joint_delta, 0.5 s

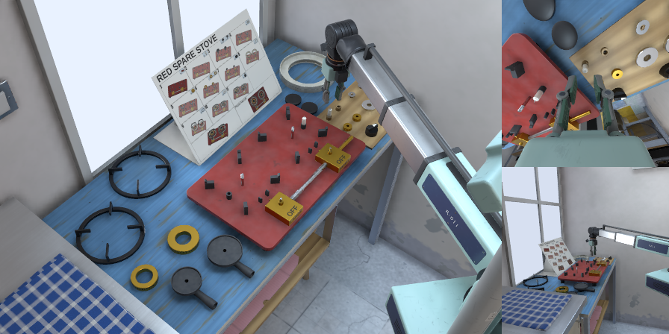R joints -15 98 162 162 0 -98 5, 801 200 104, 0 0 -100, 17 -98 0, 29. Torso joints 536. Base. Camera -433 630 1241, 65 -9 -75, -14 -99 0

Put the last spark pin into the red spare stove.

R499464498498500536501500 B500500500
